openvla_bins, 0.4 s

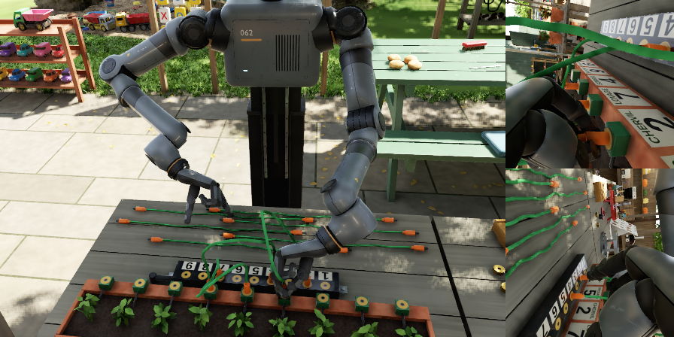R -118 126 1154, 16 97 -16, 99 -17 -3, 70, tips 17 -12 122, 29 104 124, 6 44 75, -13 40 67. L 72 271 945, -29 96 -7, 92 26 -29, 0, tips 16 -44 122, 25 -60 126, 6 -45 121, -14 -43 56. Base. Camera 879, -4 -83 -56

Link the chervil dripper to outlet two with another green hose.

115 129 133 139 156 136 136 128 140 130 127 120 129 128 128 128 128 128 128 128 128 128 128 128 128 0 126 140 137 129 120 133 128 119 133 128 129 130 128 128 128
